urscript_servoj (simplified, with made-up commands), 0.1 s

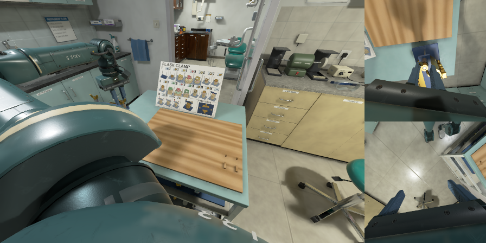R joints -20 138 36 111 -46 80 -139, 384 -244 325, 0 0 -100, 0 100 0, 110. L joints 66 121 -69 96 -78 89 -102, 192 637 208, 0 0 -100, -98 -19 0, 24. Torso joints 438. Base. Head 50 40. Camera 83 65 515, 49 59 -65, 77 -64 0
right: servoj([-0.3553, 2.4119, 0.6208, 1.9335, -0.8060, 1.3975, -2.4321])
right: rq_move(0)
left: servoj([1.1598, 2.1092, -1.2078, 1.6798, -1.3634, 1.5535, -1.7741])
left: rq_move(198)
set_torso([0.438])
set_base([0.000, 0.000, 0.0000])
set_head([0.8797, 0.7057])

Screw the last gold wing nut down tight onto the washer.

left: servoj([1.1320, 2.1134, -1.1963, 1.6834, -1.3497, 1.5368, -1.5747])
left: rq_move(237)
set_base([0.000, 0.000, -0.0006])
